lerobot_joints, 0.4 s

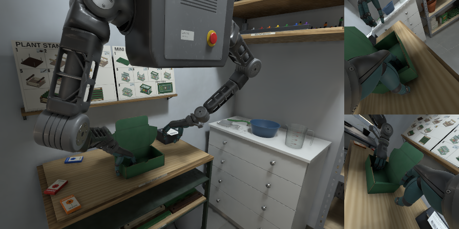R joints -4 66 -68 111 81 18 -51, 249 -181 1012, 26 26 -93, 60 71 37, 41, tips 15 18 124, 21 74 125, 4 75 125, -12 76 122. L joints -10 24 -36 91 48 -52 -71, 258 88 911, 0 5 -100, -2 100 5, 62, tips 15 -8 124, 22 -84 125, 4 -86 125, -12 -86 122. Torso joints 697. Base. Camera -505 443 1446, 73 -62 -29, -64 -77 2
{"right_j1.pos": -4.2, "right_j2.pos": 66.1, "right_j3.pos": -68.3, "right_j4.pos": 111.1, "right_j5.pos": 81.4, "right_j6.pos": 18.0, "right_j7.pos": -51.0, "right_grip.pos": 43, "right_thumb_x.pos": 14.7, "right_thumb_y.pos": 18.3, "right_thumb_z.pos": 124.0, "right_index_x.pos": 20.8, "right_index_y.pos": 74.5, "right_index_z.pos": 124.9, "right_middle_x.pos": 4.3, "right_middle_y.pos": 75.0, "right_middle_z.pos": 125.0, "right_ring_x.pos": -12.3, "right_ring_y.pos": 75.9, "right_ring_z.pos": 121.7, "left_j1.pos": -10.2, "left_j2.pos": 23.6, "left_j3.pos": -36.1, "left_j4.pos": 90.8, "left_j5.pos": 48.1, "left_j6.pos": -52.1, "left_j7.pos": -70.7, "left_grip.pos": 64, "left_thumb_x.pos": 15.0, "left_thumb_y.pos": -8.3, "left_thumb_z.pos": 124.3, "left_index_x.pos": 21.6, "left_index_y.pos": -83.9, "left_index_z.pos": 125.5, "left_middle_x.pos": 4.0, "left_middle_y.pos": -86.2, "left_middle_z.pos": 125.1, "left_ring_x.pos": -12.3, "left_ring_y.pos": -86.0, "left_ring_z.pos": 121.7, "t1.pos": 697.1, "forward.pos": 0.0, "left.pos": 0.0, "turn_left.pos": 0.0}

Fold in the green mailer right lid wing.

{"right_j1.pos": 7.4, "right_j2.pos": 67.9, "right_j3.pos": -77.0, "right_j4.pos": 108.5, "right_j5.pos": 67.1, "right_j6.pos": 15.1, "right_j7.pos": -14.7, "right_grip.pos": 43, "right_thumb_x.pos": 14.6, "right_thumb_y.pos": 18.4, "right_thumb_z.pos": 124.0, "right_index_x.pos": 20.8, "right_index_y.pos": 74.6, "right_index_z.pos": 124.9, "right_middle_x.pos": 4.4, "right_middle_y.pos": 74.3, "right_middle_z.pos": 125.0, "right_ring_x.pos": -12.3, "right_ring_y.pos": 76.0, "right_ring_z.pos": 121.7, "left_j1.pos": -10.0, "left_j2.pos": 23.1, "left_j3.pos": -36.5, "left_j4.pos": 89.6, "left_j5.pos": 46.6, "left_j6.pos": -52.2, "left_j7.pos": -70.0, "left_grip.pos": 69, "left_thumb_x.pos": 15.8, "left_thumb_y.pos": -7.8, "left_thumb_z.pos": 123.9, "left_index_x.pos": 21.6, "left_index_y.pos": -86.9, "left_index_z.pos": 125.5, "left_middle_x.pos": 3.4, "left_middle_y.pos": -91.3, "left_middle_z.pos": 126.9, "left_ring_x.pos": -12.3, "left_ring_y.pos": -86.2, "left_ring_z.pos": 121.7, "t1.pos": 696.4, "forward.pos": 0.0, "left.pos": -0.2, "turn_left.pos": 0.0}
